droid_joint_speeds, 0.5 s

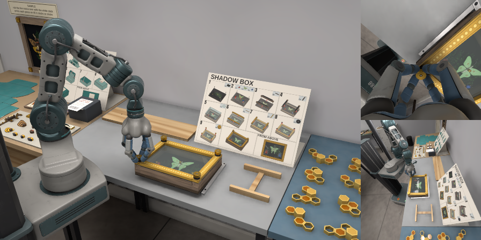R joints -66 102 8 130 9 43 33, 328 -43 90, -10 -7 -99, 27 -96 4, 18, tips 0 -17 156, 18 0 156, 0 19 156, -19 0 157. Torso joints 575. Base. Camera -344 -940 846, 62 62 -48, 69 -72 -4

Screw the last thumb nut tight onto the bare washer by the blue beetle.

[0.08, -0.50, 0.17, -0.39, 0.52, 0.50, -0.05, 0.98, 0.000, 0.000, 0.000, 0.000, 0.000, 0.000, 0.000, 0.000, 0.000, 0.000, 0.000, 0.000, 0.000, 0.000, 0.000, 0.000]
